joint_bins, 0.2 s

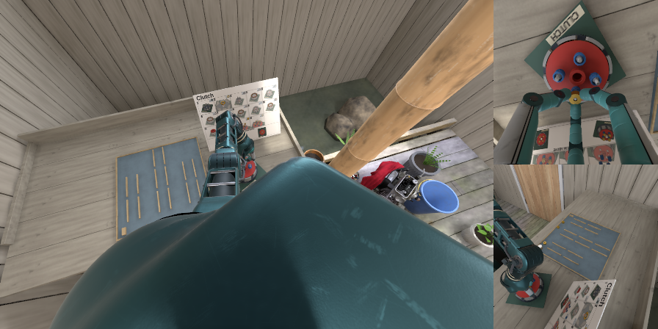R joints 48 43 34 -34 -99 -57, 347 -391 96, 0 0 -100, 98 18 0, 17, tips 0 -17 152, 14 8 152, -15 9 152. Torso joints 830. Base. Head -53 63. Camera 69 -51 885, 28 -36 -89, -79 -61 0

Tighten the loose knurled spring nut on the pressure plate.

126 118 148 120 132 105 30 128 125 129 131 129 129 126 130 129 128 128 128 128 128 128
